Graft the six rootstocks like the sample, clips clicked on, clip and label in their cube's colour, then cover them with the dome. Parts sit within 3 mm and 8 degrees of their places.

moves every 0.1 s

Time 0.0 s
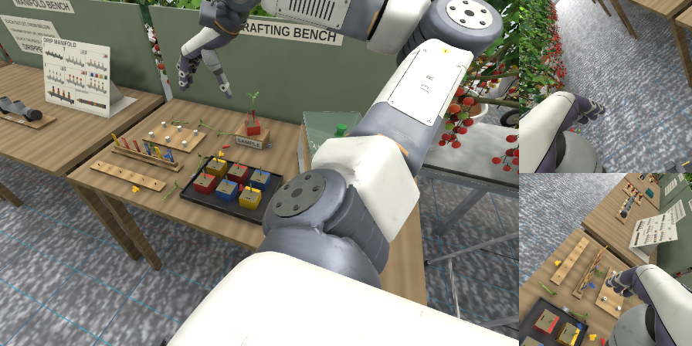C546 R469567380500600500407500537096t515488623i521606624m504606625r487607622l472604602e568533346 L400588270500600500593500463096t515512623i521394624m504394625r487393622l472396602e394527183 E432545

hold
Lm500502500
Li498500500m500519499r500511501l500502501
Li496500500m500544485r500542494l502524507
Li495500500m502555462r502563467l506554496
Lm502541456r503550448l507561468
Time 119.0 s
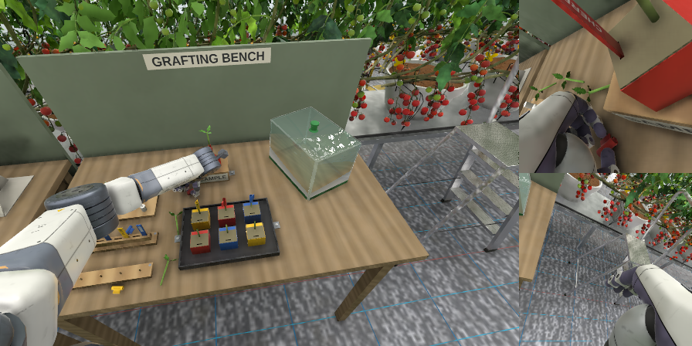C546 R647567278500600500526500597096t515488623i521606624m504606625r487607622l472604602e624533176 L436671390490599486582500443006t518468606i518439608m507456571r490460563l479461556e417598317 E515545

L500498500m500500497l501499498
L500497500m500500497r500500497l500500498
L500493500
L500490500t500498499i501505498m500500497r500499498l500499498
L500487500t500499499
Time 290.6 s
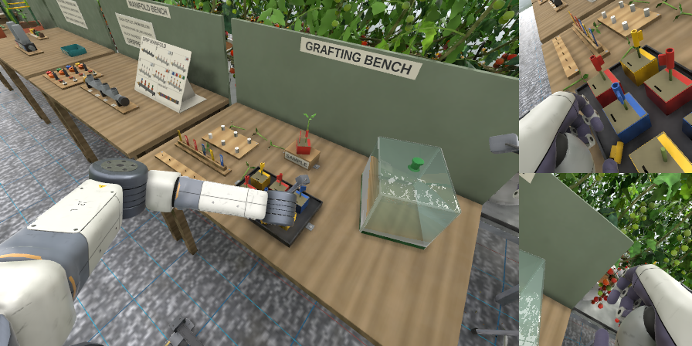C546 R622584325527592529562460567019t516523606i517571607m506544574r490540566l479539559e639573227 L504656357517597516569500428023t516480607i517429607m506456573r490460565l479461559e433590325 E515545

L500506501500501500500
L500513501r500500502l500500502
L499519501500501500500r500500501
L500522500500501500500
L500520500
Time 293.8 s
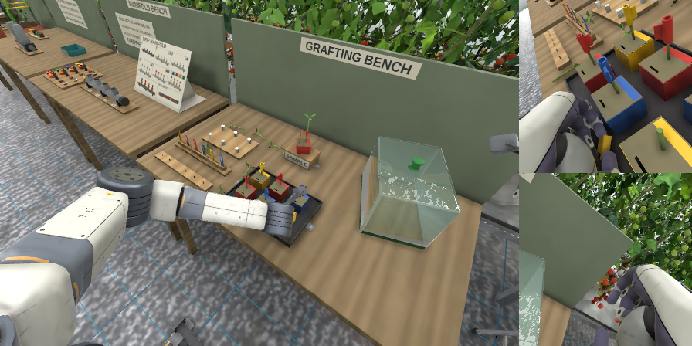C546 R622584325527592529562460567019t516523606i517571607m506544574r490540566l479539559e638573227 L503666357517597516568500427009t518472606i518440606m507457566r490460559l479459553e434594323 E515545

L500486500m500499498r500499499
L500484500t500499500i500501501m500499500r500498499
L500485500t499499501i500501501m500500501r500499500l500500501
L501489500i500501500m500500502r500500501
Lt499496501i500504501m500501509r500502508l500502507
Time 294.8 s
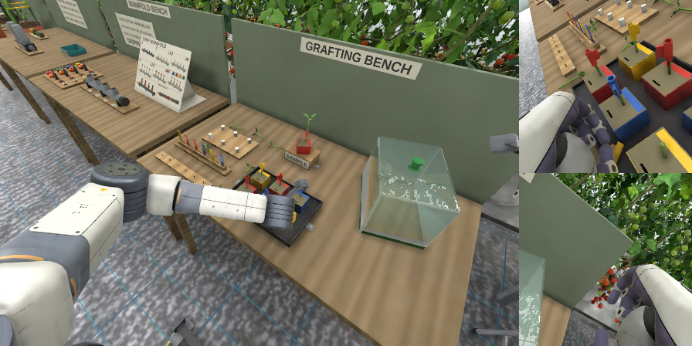C546 R622584325527592529562460567019t516523606i517571607m506544574r490540566l479539559e639573227 L504659357518597516568500427000t517464607i519448608m507457574r490460566l478461560e433592324 E515545

Lt500513499i498480499
Lt499513499i497480499
Lt499511501
Lt499505501i499496500
hold
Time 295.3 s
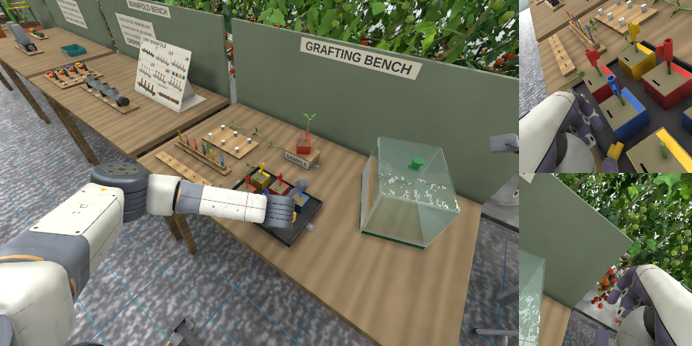C546 R622584325527592529562460567019t516523606i517571607m506544574r490540566l479539559e639573227 L504659357518597516568500427022t516478607i517427607m507457574r490460566l478461560e433592324 E515545

L500498500t500501500
L500487500
L500477500501498499500
L500479500504490497500
L500492499506482495500
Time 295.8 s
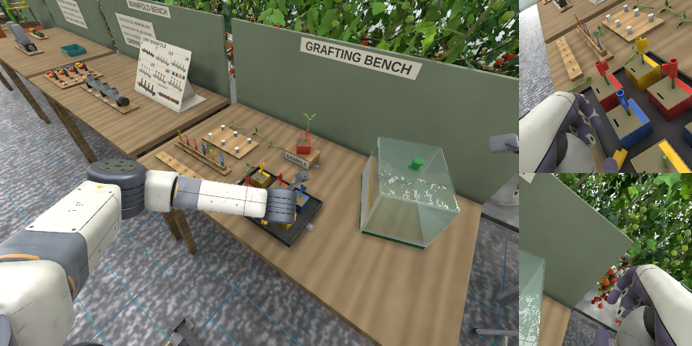C546 R622584325527592529562460567019t516523606i517571607m506544574r490540566l479539559e639573227 L504653357519596521574500432023t516479607i516427607m507457574r490460566l478461560e432590325 E515545

L501505498507480495500e513512497
L501511499506483496500
L500510500504490497500
hold
hold
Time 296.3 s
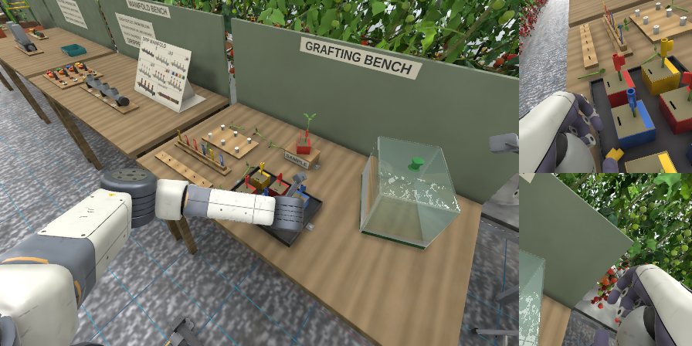C546 R622584325527592529562460567019t516523606i517571607m506544574r490540566l479539559e639573227 L504656357519593531585500448023t516479607i516427607m507457574r490460566l478461560e437595323 E515545

hold
hold
L500507500t500498500i500501500
L500514500499500501500t500496499i500504499m500500498r500499498l500500498
L500520499t500499500i500501500m500499500r500499500l501500500
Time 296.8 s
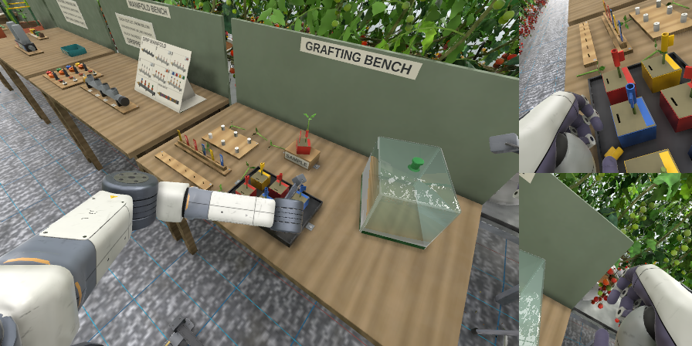C546 R622584325527592529562460567019t516523606i517571607m506544574r490540566l479539559e639573227 L503658358518593531585500448020t516478607i517428607m507457574r490460566l478461559e437596323 E515545

L500521500t500497499i500503499m500500499r500500499l501500499
L500520500500501500500t500501500i500500501m500500501r500500501l500500501
L500517500t500499500i500503500m500500499r500500499l500500499
L500513499t500501500i500501500m500500501r500500501l500500501
L500509500t501497499i501503499m500500499r500500499l500500499
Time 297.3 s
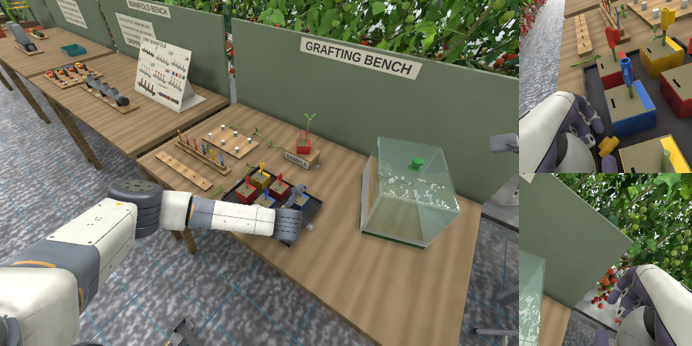C546 R622584325527592529562460567019t516523606i517571607m506544574r490540566l479539559e639573227 L503667357518594530585500447018t516476606i517431607m507457574r490460565l479461559e438600321 E515545

Lt501500500i500501500m500500501r500500501l500500501e502499501
L500502500t500497500i500503500m500500499r500500499l500500499
Lt500497500i500503500m500500497r500500497l501500497
hold
Lm500500497r500500497
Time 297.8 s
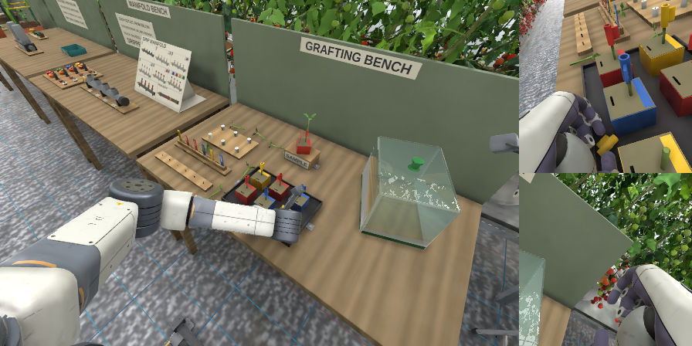C546 R622584325527592529562460567019t516523606i517571607m506544574r490540566l479539559e638573227 L504668358519594530585500447012t517473606i518435607m507457571r490460563l479461557e438600321 E515545

Lt500498500i500502500m500500497r500500497l500499498
Lt500497500i500503500m500500497
L500500500m500500497r499499497l500499498
L500499500t500497499i500503499m500500497l500499498
L500498500
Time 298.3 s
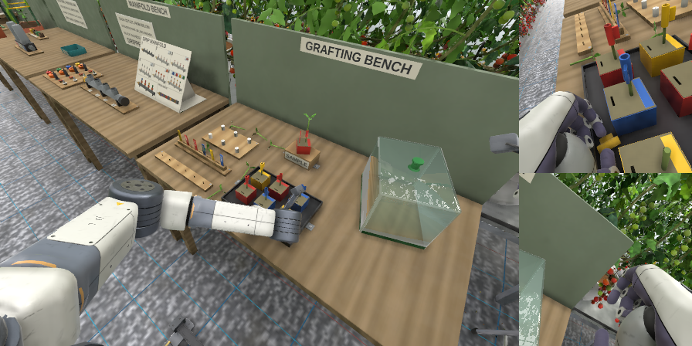C546 R622584325527592529562460567019t516523606i517571607m506544574r490540566l479539559e639573227 L503668357518594530585500447007t517469605i518438607m507456566r490459559l478459553e439600321 E515545

L500496500t500498500i500502500m500499498r500499499
L500494500t500499501i500501500m500499500r500499500
L500492500m500500502l500500501
L500489501t500499500i500502500r500500501
L500486500t500498499r500500501
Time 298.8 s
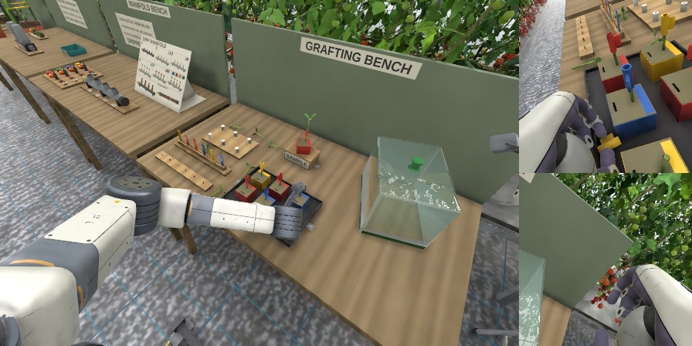C546 R622584325527592529562460567019t516523606i517571607m506544574r490540566l479539559e639573227 L503664357518594530585500447006t517468606i518438608m507456567r490458559l478459554e438598322 E515545

L500485500i500503499m500500501r500500501l501501501
L500486500
L500490501
hold
L500499500
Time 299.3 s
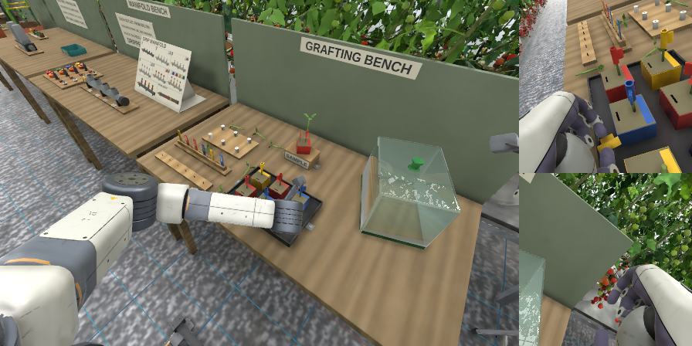C546 R622584325527592529562460567019t516523606i517571607m506544574r490540566l479539559e639573227 L503659357518594530585500447006t517468606i518438608m507456568r490458560l479460555e437597323 E515545

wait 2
L504490497500502500500e501493503
L509481494500506500500e501489505
L521477486500512501500e506488507
L532481477499518501500e513491506
L544488469499522501500e523496504
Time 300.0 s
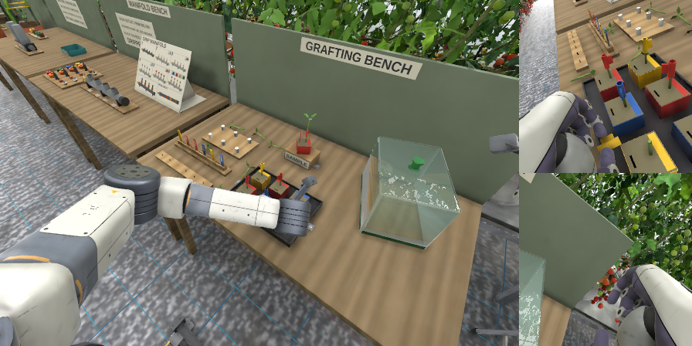C546 R622584325527592529562460567019t516523606i517571607m506544574r490540566l479539559e639573227 L511652352522594527577501436006t517468606i518438608m507456568r490458560l479460555e439593325 E515545

L549497466499524501500e529499501
L551508464500524501500e533503499
L550515466500523501500
L544524470499522501500
L537531474499520501500
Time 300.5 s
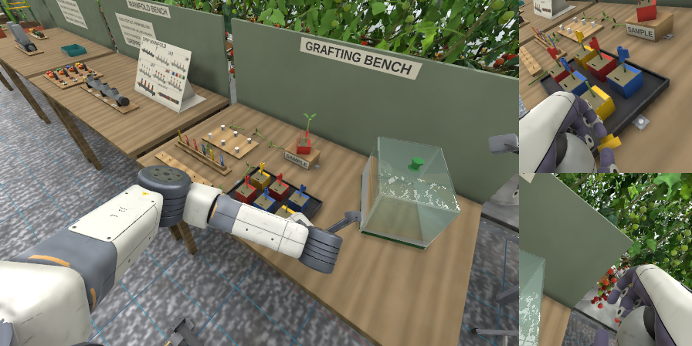C546 R622584325527592529562460567019t516523606i517571607m506544574r490540566l479539559e638573227 L534656336528595516547501412006t517468606i518438608m507456568r490458560l479460555e454595324 E515545

L525533483500515501500e517511492
L515531489500510500500e512510493
L507525495i501504498
L503518498
L501510499t500499500
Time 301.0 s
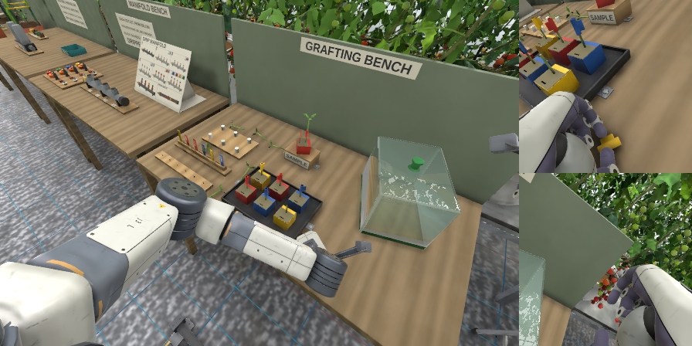C546 R622584325527592529562460567019t516523606i517571607m506544574r490540566l479539559e639573227 L542669330529595511533501405006t517468606i518439608m507456568r490458560l479460555e459600320 E515545

hold
hold
hold
Li500501500
Lt500500499i500499500
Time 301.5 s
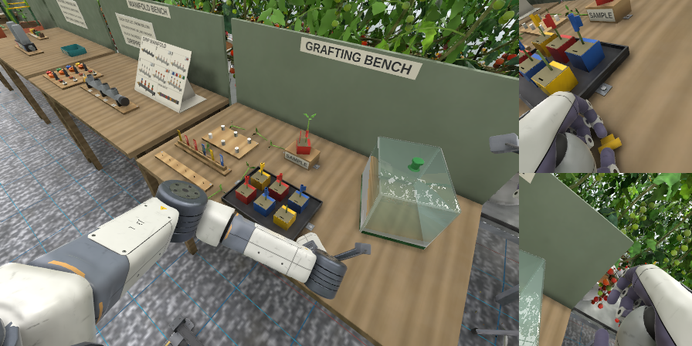C546 R622584325527592529562460567019t516523606i517571607m506544574r490540566l479539559e639573227 L542670330529595511533501406006t517468606i518439608m507456568r490458560l479460555e460600320 E515545

Lt500502500i500498500
Lt500505501i500496499
Lt499509501i499491500m500500502r500501502l500500501
Lm500500504r500500502l500501502
L500500500500501500500m500500505r500500503l500501504
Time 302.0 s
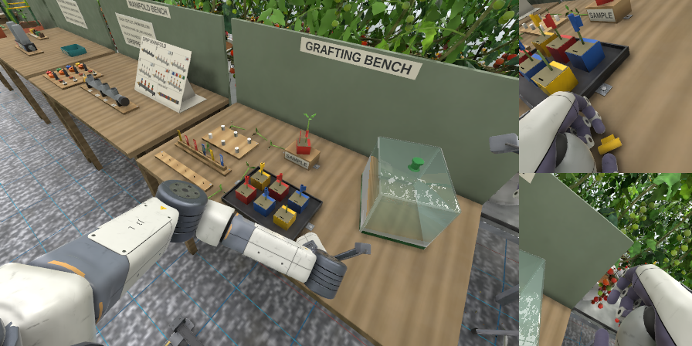C546 R622584325527592529562460567019t516523606i517571607m506544574r490540566l479539559e639573227 L542670330529595511533501406018t517476607i518431608m507456570r490459561l478460556e460600320 E515545

Li499498500r500500502l501501503
Lm500500503r500500502
Lr500500502l500500501
L500496500
L500490500
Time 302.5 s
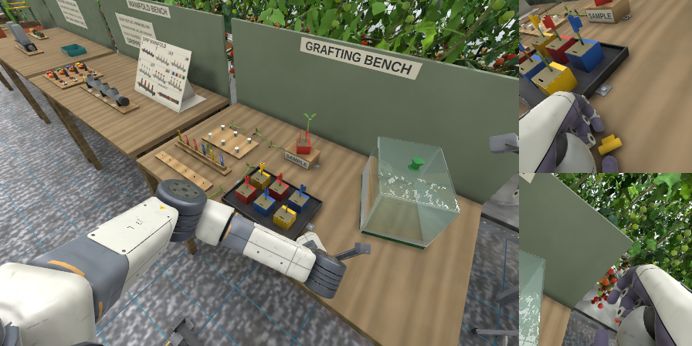C546 R622584325527592529562460567019t516523606i517571607m506544574r490540566l479539559e639573227 L542670330530595511532501405020t516477607i517429608m507456574r490459565l478461559e459600320 E515545

L500481501499501501500r500501501
L500475501498502503500e500484509
L502473502496508509500
L503479502492517517500
L505486502488524523500
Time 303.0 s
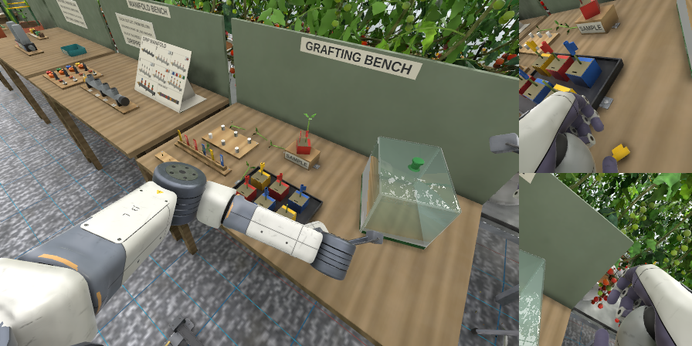C546 R622584325527592529562460567019t516523606i517571607m506544574r490540566l479539559e639573227 L542659331516599501518498402020t516477607i517429608m507456574r490460566l478461559e460592324 E515545

L505491503486528524500
L505493503485531523500
L505495503484534521500e514476505
L505497501483536519500
L504498501483537516500
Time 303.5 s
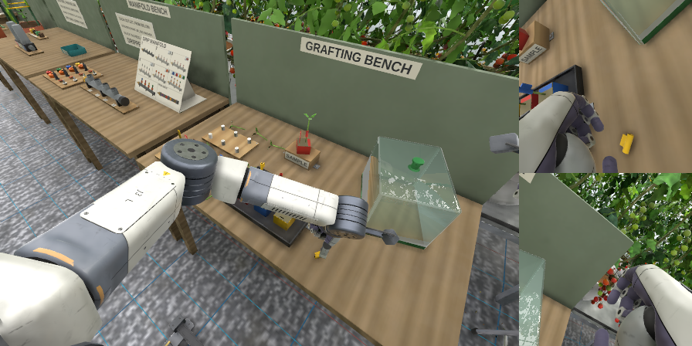C546 R622584325527592529562460567019t516523606i517571607m506544574r490540566l479539559e639573227 L543656331478595480475475407020t516477607i517429608m507456574r490460566l478461559e467581327 E515545

L504499501483538513500
L504499501483539509500
L503500500483540506500
L502501499483541503500
L502501499484542500500e503502498
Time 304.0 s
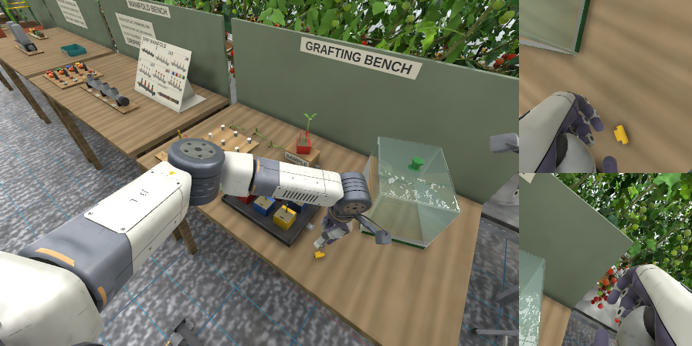C546 R622584325527592529562460567019t516523606i517571607m506544574r490540566l479539559e639573227 L543656331448583480429445455020t516477607i517429608m507456574r490460566l478461559e471580326 E515545

L502501499485542497500
L501500499487542494500
L500500499488542490500
L498500499489541487500
L498500499491540485500
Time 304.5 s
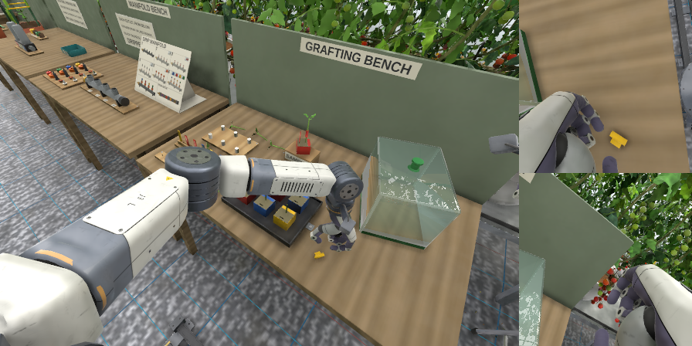C546 R622584325527592529562460567019t516523606i517571607m506544574r490540566l479539559e638573227 L544656331450587496414452516020t516477607i517429608m507456574r490460566l478461559e469583326 E515545

L498501499493539482500e485510501
L498501499494538480500
L497501499496537478500
L496501499498536476500
L495501500500534474500
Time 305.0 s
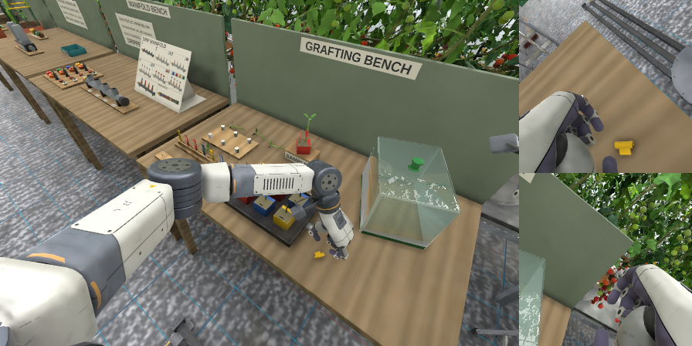C546 R622584325527592529562460567019t516523606i517571607m506544574r490540566l479539559e638573227 L544657331489599511434485573020t516477607i517429608m507456574r490460566l478461559e460590325 E515545

L495502500502531473500
L496503501503527474500
L497503500504522477500
L498503501503515483500
L499503500502508491500
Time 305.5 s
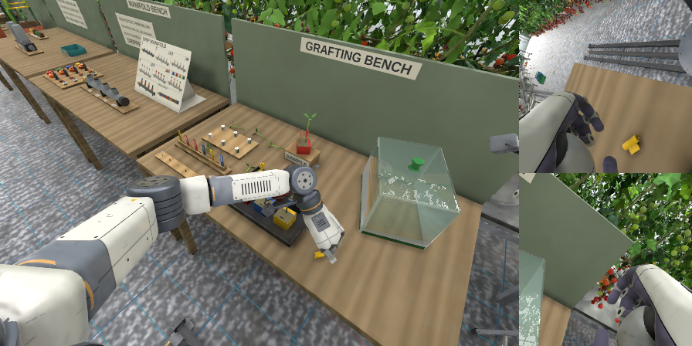C546 R622584325527592529562460567019t516523606i517571607m506544574r490540566l479539559e639573227 L544658331528595512461500592020t516477607i517429608m507456574r490460566l478461559e449598322 E515545

hold
hold
hold
L500504500500501500500t500499500e502498501
L500508500500502500500t500497499i500503499m500500499r500500499
L500512500500503500500t501498500i501503500m499500500r500500501
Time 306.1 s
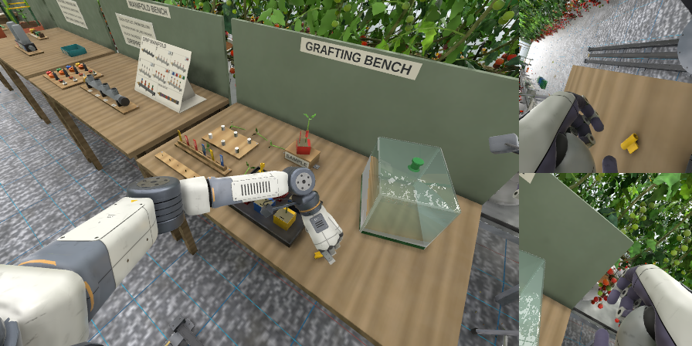C546 R622584325527592529562460567019t516523606i517571607m506544574r490540566l479539559e639573227 L544660331531594512465500594019t516476607i517429607m507456574r490460566l478461559e449598322 E515545

L500514500t500498499i500502499m500500499r499500500
L500514500500502501500t500501500i500500501m500500501r500500501
L500514500t500499500i500502500m500500499r500500499
L500514500t500501500i500500501m500500501r501500500
L500514500t500499500
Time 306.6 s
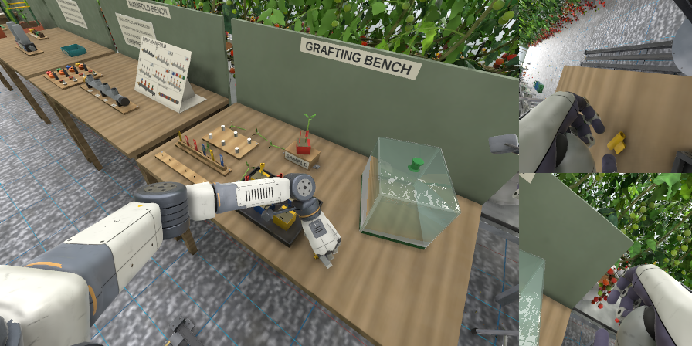C546 R622584325527592529562460567019t516523606i517571607m506544574r490540566l479539559e639573227 L544666331530595511467500594016t517475606i517432608m506456574r490460566l478461559e452601320 E515545

L500511500i500499500r500500501
L500509500
L500507500
L500505500
L500503500
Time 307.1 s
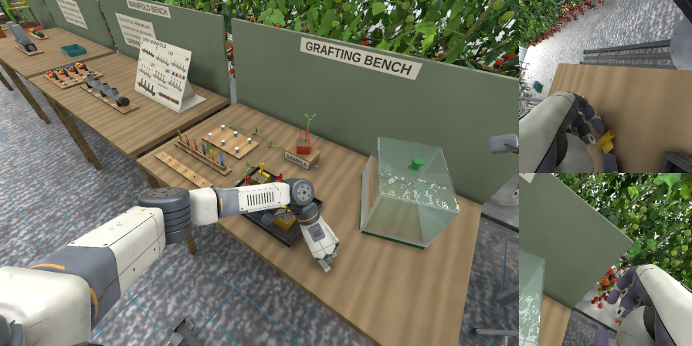C546 R622584325527592529562460567019t516523606i517571607m506544574r490540566l479539559e639573227 L544670331530595511467500594016t517474606i517431608m506456575r490460566l478461559e453603319 E515545

hold
hold
Lt501495500i500504500
hold
Li501504501
Li500504501
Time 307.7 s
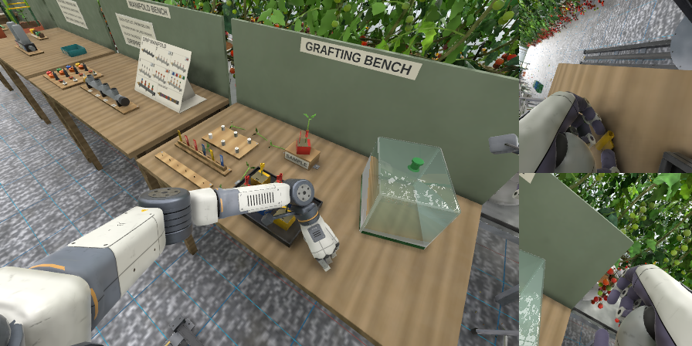C546 R622584325527592529562460567019t516523606i517571607m506544574r490540566l479539559e639573227 L544671331530595511467500594009t517470606i518435607m506456575r490460566l478461559e453603319 E515545

Li500504501
Lt500503500i501505500
Lt500504500i501505500
Li501504500
Li500504501
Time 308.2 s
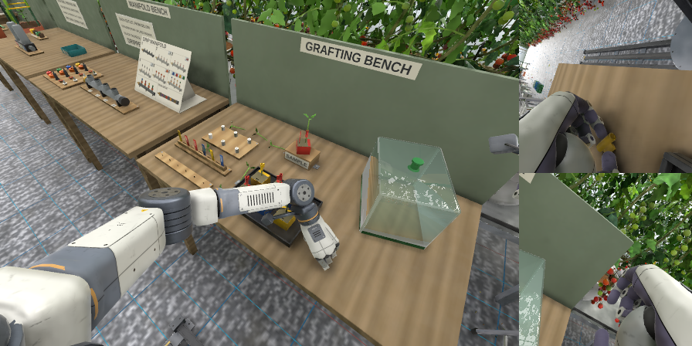C546 R622584325527592529562460567019t516523606i517571607m506544574r490540566l479539559e639573227 L544671331530595511467500594009t517473606i519441607m506456575r490460566l478461559e453603319 E515545

Li500504501
Li500504501
Lt500499500i499500500
Lt500496499i500501499m500500498r500500498l501499499
Lt500495498i500502498m500500497r500500497l501499497
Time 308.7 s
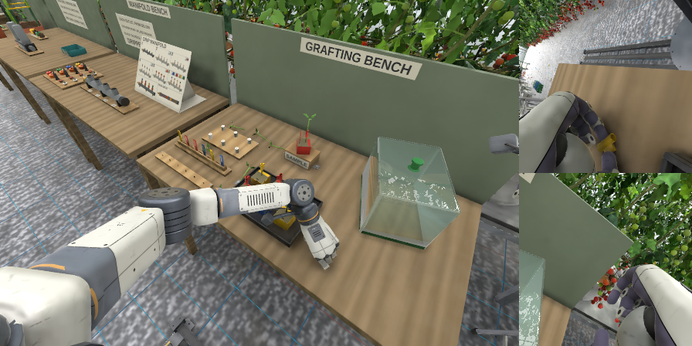C546 R622584325527592529562460567019t516523606i517571607m506544574r490540566l479539559e639573227 L544671331530595511467500594008t517472607i518443607m506456574r490460566l479461559e453603319 E515545

Lm500500497r500500497
L500501500i501504499m500500497r500500497l500500498
L500499500m500500497r500500497l500500498
L500498500m500500497r500500497l500500498
L500495500
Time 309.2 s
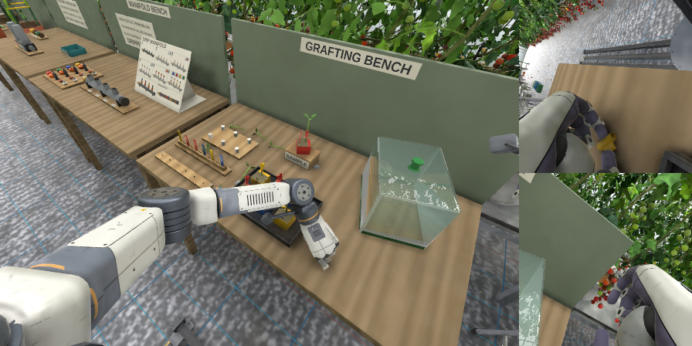C546 R622584325527592529562460567019t516523606i517571607m506544574r490540566l479539559e638573227 L544670331530595511467500594007t517471607i519441608m506456569r490460561l479460555e453603319 E515545

L500492500t500499499i500504498m500500497r500499498l500499498
L500488500t500500499l500499499
L500486500m500500499
L500485500m500500501r499499501l500500501
L500486500
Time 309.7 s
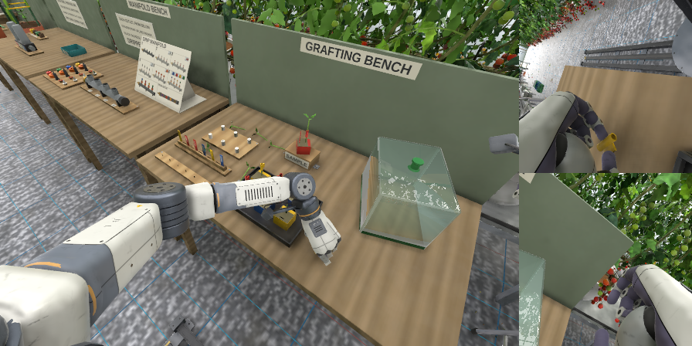C546 R622584325527592529562460567019t516523606i517571607m506544574r490540566l479539559e639573227 L544665331530595511467500594008t517472607i518442608m507456567r490459559l478459554e452601321 E515545

L500490500e498493504
L500495500
hold
hold
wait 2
L500493501501500500500
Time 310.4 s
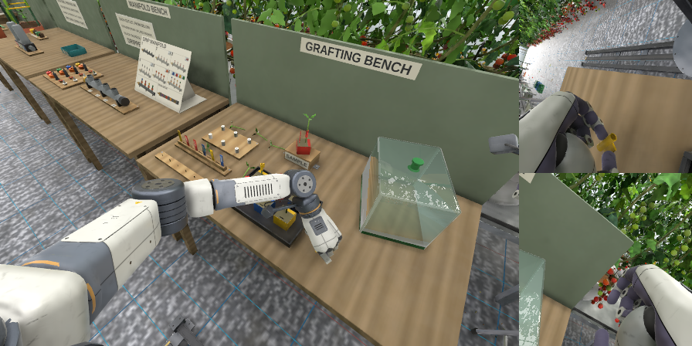C546 R622584325527592529562460567019t516523606i517571607m506544574r490540566l479539559e639573227 L544662331530595511467500594008t517472607i518442608m507456567r490458560l478459554e451599322 E515545

L498486503504501500500
L492476510513505502500
L485472519522508505500
L478467533529511506500
L471469543531512506500
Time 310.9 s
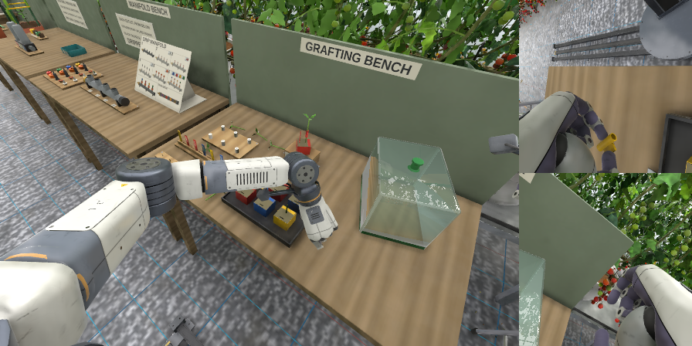C546 R622584325527592529562460567019t516523606i517571607m506544574r490540566l479539559e639573227 L537650341528589536479469593008t517472607i518442608m507456567r490458560l478459554e446590326 E515545

L468469550533514506500e478462513
L469472551532515507500e480464510
L471473551534517508500
L473474549534519509500
L476476545535521509500
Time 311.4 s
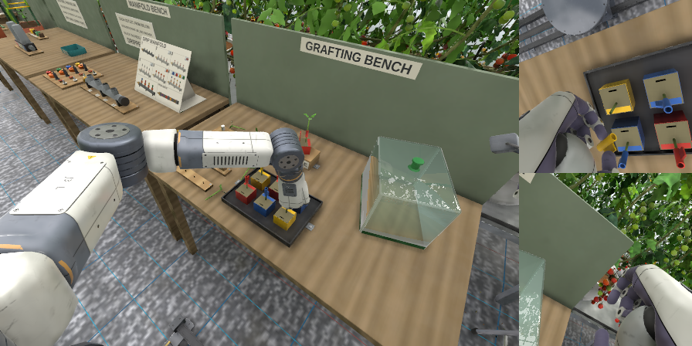C546 R622584325527592529562460567019t516523606i517571607m506544574r490540566l479539559e639573227 L525637364533565568505427568008t517472607i518442608m507456567r490458560l478459554e436574331 E515545

L479479541534522510500
L483482537534523510500
L487485533533524511500t500498499
L490488527532525512500
L493490521532526512500
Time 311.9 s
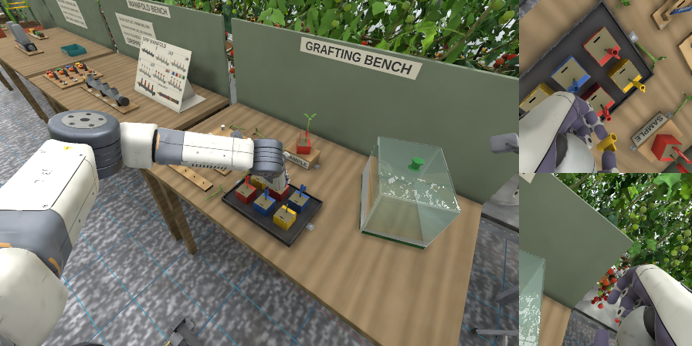C546 R622584325527592529562460567019t516523606i517571607m506544574r490540566l479539559e639573227 L517626383557528577538408506007t517471607i518442608m507456567r490458560l478459554e427568330 E515545

L496492514531527512500
L499495507531527513500
L501497500530527514500t500498498r500500499
L503499494529527514500
L504500488529528514500
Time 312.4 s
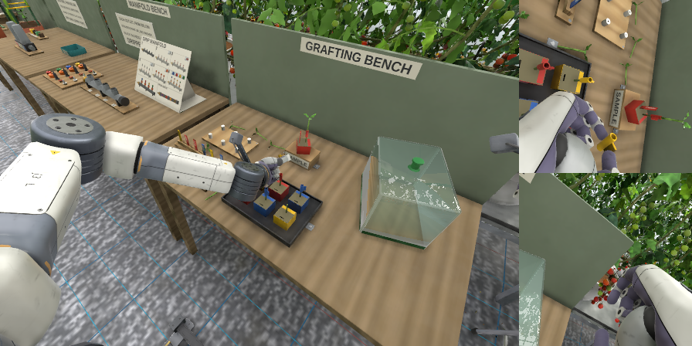C546 R622584325527592529562460567019t516523606i517571607m506544574r490540566l479539559e639573227 L518624384582511557545427449007t517471607i518442608m507456567r490459560l478459554e420568328 E515545

L506501481528527514500
L507506470528528515500
L507513461527527515500r500500501
L506522457526526514500
L504527459525525513500
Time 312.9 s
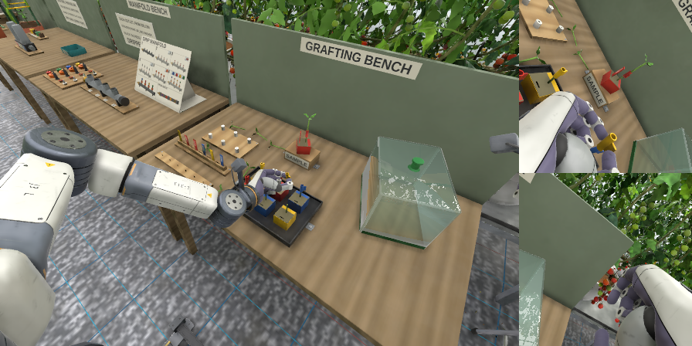C546 R622584325527592529562460567019t516523606i517571607m506544574r490540566l479539559e639573227 L522628368596516521525469408007t517471607i518442608m507456567r490459560l478459554e414573325 E515545

L502529469522522512500e496514495
L500527481517518510500e499510497
L500522493510510505500e503509499
L500518498504505502500
L500510500
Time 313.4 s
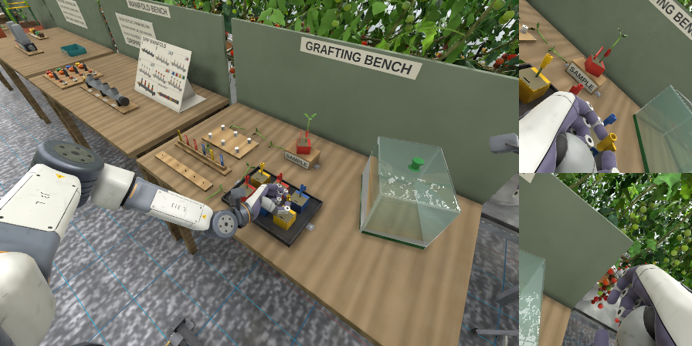C546 R622584325527592529562460567019t516523606i517571607m506544574r490540566l479539559e639573227 L522641358597526502503495400007t517471607i518442608m507456567r490459561l478459554e414579323 E515545

L500504500500500500500
hold
hold
hold
L499502501
L499505502500499500500
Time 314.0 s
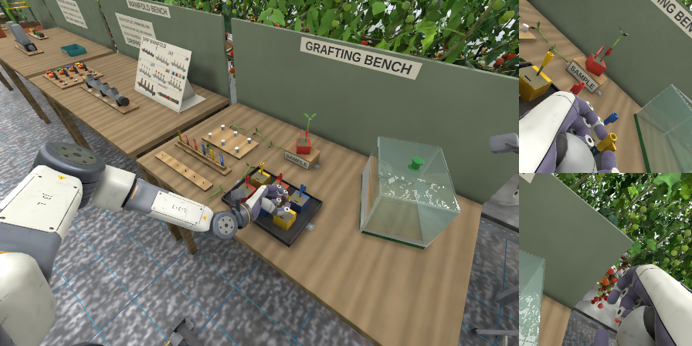C546 R622584325527592529562460567019t516523606i517571607m506544574r490540566l479539559e639573227 L522642359597526502504495400007t517471607i518442608m507456567r490459561l478459554e414580323 E515545

L499507502
L500506501
L500506500
L500506500
L500506500
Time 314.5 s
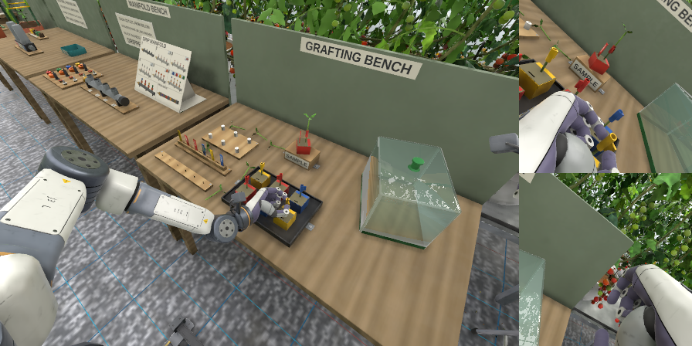C546 R622584325527592529562460567019t516523606i517571607m506544574r490540566l479539559e639573227 L522645359597526503504495400007t517471607i518442608m507456567r490459561l478459554e415582323 E515545

L500506500
hold
hold
hold
Lt499499499i500502500
